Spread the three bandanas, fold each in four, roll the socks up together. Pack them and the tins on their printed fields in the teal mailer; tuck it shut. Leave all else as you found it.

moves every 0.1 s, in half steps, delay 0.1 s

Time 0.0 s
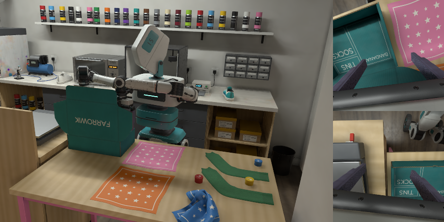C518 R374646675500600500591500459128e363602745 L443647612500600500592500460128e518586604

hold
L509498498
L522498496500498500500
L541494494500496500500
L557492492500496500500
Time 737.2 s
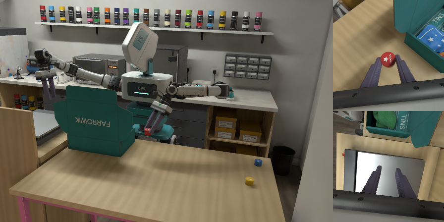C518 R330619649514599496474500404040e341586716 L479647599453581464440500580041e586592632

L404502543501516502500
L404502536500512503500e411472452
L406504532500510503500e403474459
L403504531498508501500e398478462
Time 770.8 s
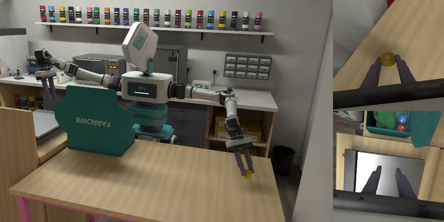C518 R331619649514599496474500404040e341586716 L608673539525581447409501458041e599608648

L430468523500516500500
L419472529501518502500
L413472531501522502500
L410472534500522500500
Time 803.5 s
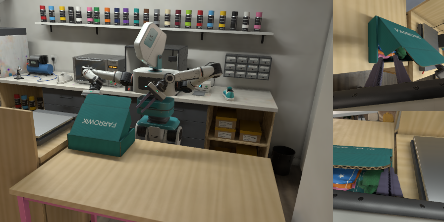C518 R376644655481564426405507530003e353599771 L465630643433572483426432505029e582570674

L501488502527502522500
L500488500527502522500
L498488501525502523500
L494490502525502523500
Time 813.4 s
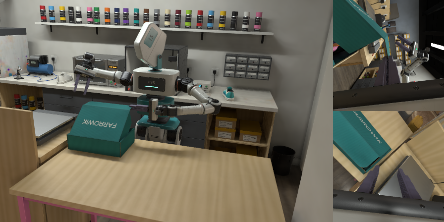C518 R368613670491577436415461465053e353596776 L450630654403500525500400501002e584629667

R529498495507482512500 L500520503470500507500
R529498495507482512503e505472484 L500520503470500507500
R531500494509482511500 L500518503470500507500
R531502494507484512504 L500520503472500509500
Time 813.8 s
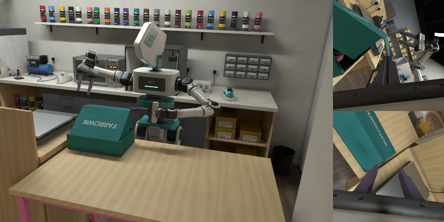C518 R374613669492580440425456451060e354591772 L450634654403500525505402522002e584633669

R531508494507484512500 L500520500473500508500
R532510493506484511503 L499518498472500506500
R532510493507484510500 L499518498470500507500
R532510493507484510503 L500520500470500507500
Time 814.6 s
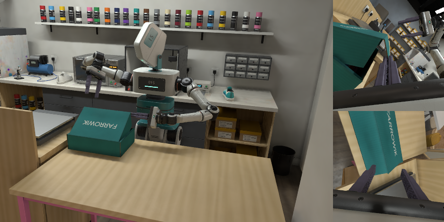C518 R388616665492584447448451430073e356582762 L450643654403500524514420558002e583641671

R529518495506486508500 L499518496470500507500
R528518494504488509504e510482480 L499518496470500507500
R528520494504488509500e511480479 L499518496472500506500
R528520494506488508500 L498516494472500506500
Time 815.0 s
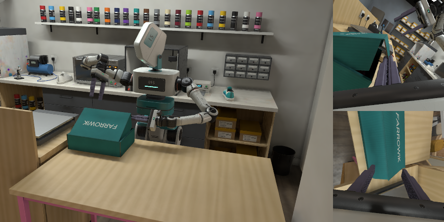C518 R395621664491586450459451423077e358578757 L450647653403500524518435574002e581645673

R526524495505488506500 L498516494472502506500
R526526495503490508500 L498516494472502506500
R525528496503490508500 L498516494472500506500
R523532497505490506500 L498516494472500506500
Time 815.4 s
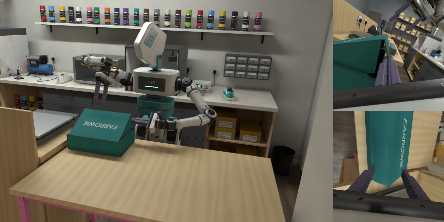C518 R401626663489587452469451418077e360575752 L449650651403500524521451585002e579648674

R520532497504492505500 L498514494475500507500
R518528497502494503500 L499510496476500505500
R514520499502496503500 L499506496482500503500
R510514500501496502500 L499506496487500503500
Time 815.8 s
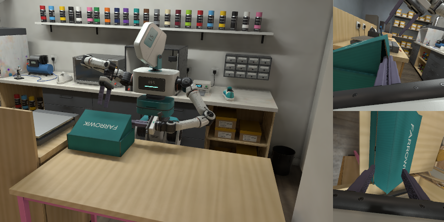C518 R406632662488588454476453415077e362575747 L449653650403500524523469592002e578651675

R504508499 L499504498
hold
hold
hold
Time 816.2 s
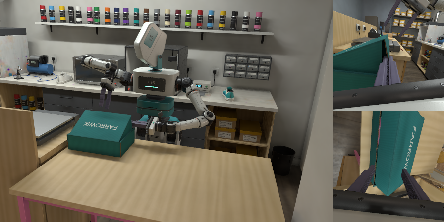C518 R407634662489588454478453415077e362575746 L449654650403500524523473594002e577652675

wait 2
R500500500501500502500
R499502498 L500500500496502501500
R500504497
R499504496502500499497 L500500500493500500500
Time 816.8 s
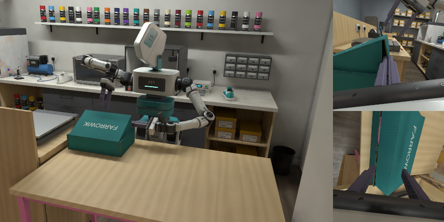C518 R407635661488588455478453414077e362575746 L449654650403500524524474594002e577652675

R498504494502500499497 L499502498493500500500
R498506494503498500500 L500502497493502500500
R498506494 L500502497493502500500
R499506496
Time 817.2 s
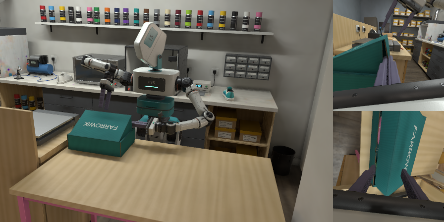C518 R406636660489589456479455413074e362575744 L449655649403500524524478595002e576652675

R499506496 L500502500494500499500
R499508496 L500504500
R499510496 L500504500494502499500
R499510496500500500497 L500504500
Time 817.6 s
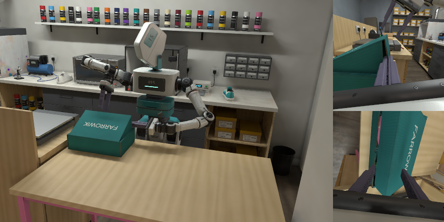C518 R406637659489589456479455413074e363575743 L449655649403500524524480595002e576653675

R499508496e503496500 L500504503496500501500
R500508497 L500506503496500501500
R499508498497500500500 L501504502496502501500
R498510497 L500504500496502501500
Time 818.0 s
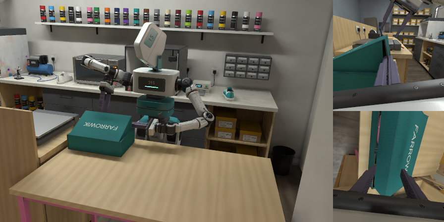C518 R406639658489589456479455413071e363575743 L449656649403500524524482595002e576653676

R499512496 L500504500496500501500
R500510497498500501500 L500504500496500501500
R500510497 L500504500
R498510497 L500504500496500501500
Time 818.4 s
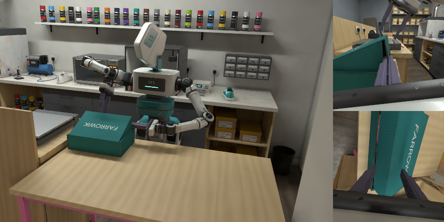C518 R406642658488588455479453414071e363576743 L449657649403500524524483596002e576654676

R498510497 L500504500
R499510496 L500504500496500501500
R499510496497500500500
R499510496 L500504500496500501500
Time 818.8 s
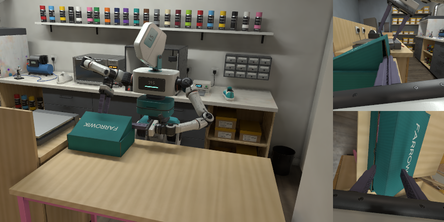C518 R406644657488588455479453414071e362577742 L449658649403500524524485596002e576654676

R499510498
R500510497498500501497 L500504500496502501500
R499510496 L500504500
R499510496 L501504502496500501500
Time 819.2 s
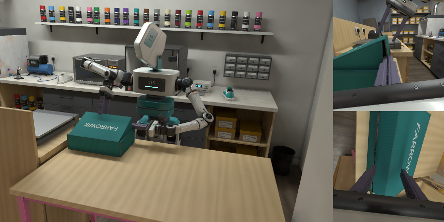C518 R406646656488587453479452415071e362578742 L449658649403500525524486596002e575655676

R499506498
R499504498 L500502503
hold
hold
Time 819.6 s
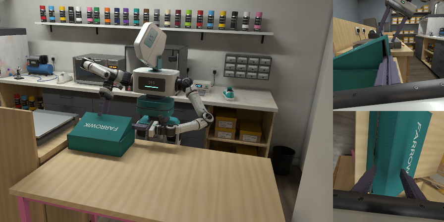C518 R405648655488588453479452415068e362579741 L449659649403500524524487596002e575655677

hold
R500502500
R500502497500500500497
R500504497 L500500500
R500506497
R500508497500500500497
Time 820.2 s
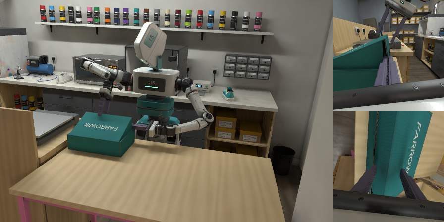C518 R405648655488588453479452415064e362579740 L449659649403500524524487596002e575655677

R499508496
R499508496
R499508496
R499506496
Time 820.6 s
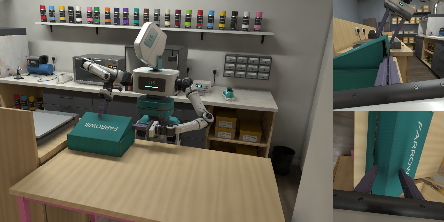C518 R405650654488588453479452415061e362580740 L449659649403500524524487596002e575655677

R499506496499500498500
R500506497
R499506498
hold
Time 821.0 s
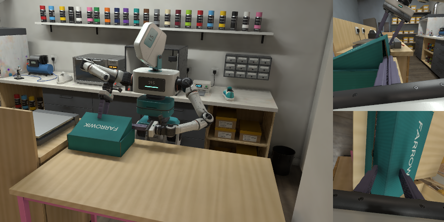C518 R405651653488587453479451415061e362580739 L449659649403500524524487596002e575655677

R500502500500500500497
R500502500500500500496
R500502500500500500509
hold
R500500500 L500500500500500500500
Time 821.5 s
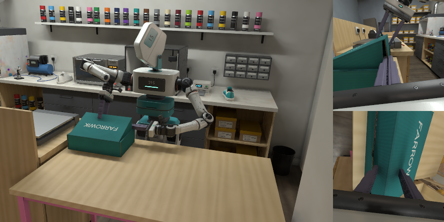C518 R405651653488587452479451416059e362580739 L449659649403500524524488596002e575655677

R500502500
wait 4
L500498500498500501510
hold
L501496502
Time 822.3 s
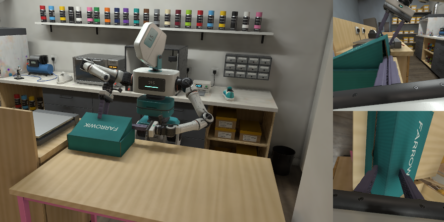C518 R405651653488587453479451415061e362581739 L449659649403500524524487596002e575655677

L501496504
hold
L501500504
hold
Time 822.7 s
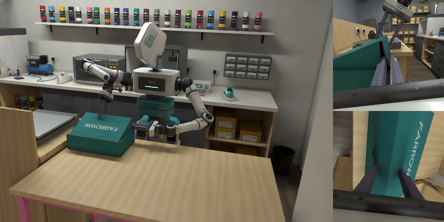C518 R405651653488587453479451415061e362580739 L449659650403500524524488596012e576655677

R500502500500500500497 L501500502
R499502498500500500490 L504500499
R499502498500500500490 L510500497
R499502498501500502490 L516500495
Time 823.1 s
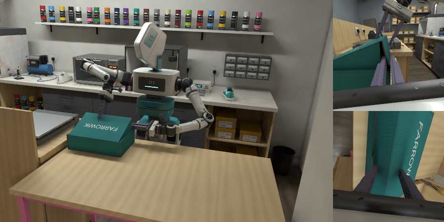C518 R405651653488587453479451415061e362580739 L450659650403500524524488596012e576655677

L521500494
R500502500500500500509 L525498493
L528498494500500500504
L532496493
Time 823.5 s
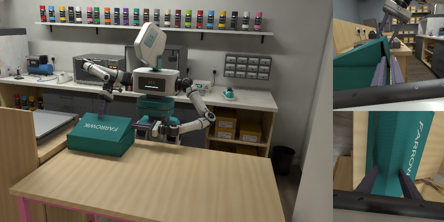C518 R405651653488587453479451415060e362580739 L455658649403500524524488596012e579654678

L534494492502500499510
L536494490
L534492492500502500511
L528494494
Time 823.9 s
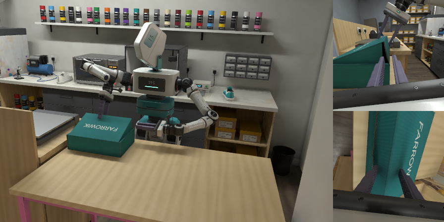C518 R405652653488587453479451415060e362581739 L462657647403500524524487596024e584652680

L521496494
L510498497
hold
hold
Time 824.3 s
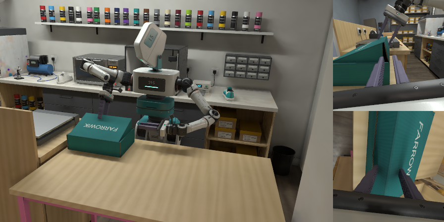C518 R405652653488587453479451415060e362580739 L466656646403500524524487596024e586651681

hold
R500502500502500499500
R500506503504500499503
R501510504506500498500
R503512508509500498506
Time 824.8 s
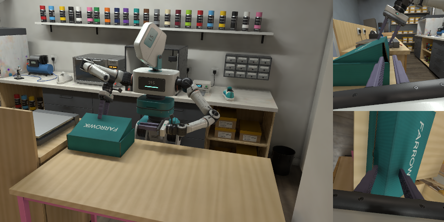C518 R405652653489588454479453414060e362581739 L466656646403500524524487596024e586651681

R502514509510500497500
R502516509512500496510
R502514509513500497500
R502514509513500497500
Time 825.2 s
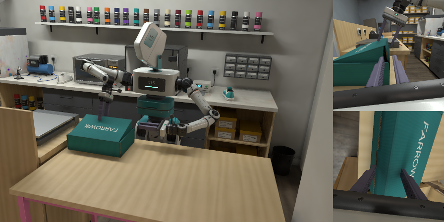C518 R406655655491592461478460411070e363581737 L466656646403500524524487596024e586651681

R502516509515500496500
R502516509515500496500
R500514507515500496503
R500514507515500496500
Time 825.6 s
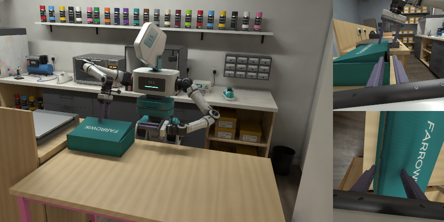C518 R406658657493595470477470408074e364581734 L466656646403500524524487596024e586651681

R499514506515500496500
R499514506513500497500
R501512504513500497500
R501514502513500497500
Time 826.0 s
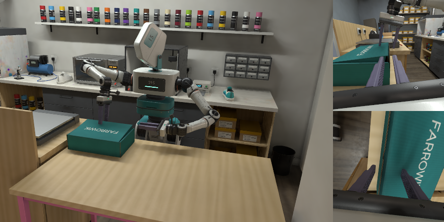C518 R406660658495598480477480405074e365582731 L466656646403500524524487596024e586651681

R501514502510500497500
R501510502508500497500
R500508500506500498500
hold
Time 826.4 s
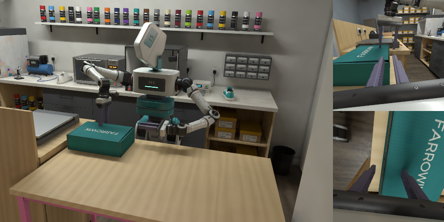C518 R406662658498599487476487404073e366583728 L466656646403500524524487596024e586651681

R500502500
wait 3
R500502500
R500504500
hold
R500506500
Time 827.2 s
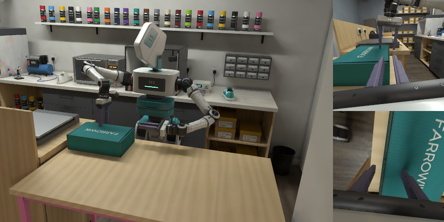C518 R406663658497599488476488404073e367583728 L466656646403500524524487596024e586651681

R500506500
R500506500
hold
hold
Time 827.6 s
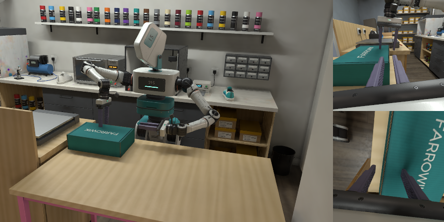C518 R406664658497599488476488404073e366584728 L466656646403500524524487596024e586651681

hold
R500500500
R500496500
R500488500
R500482500
R501478502
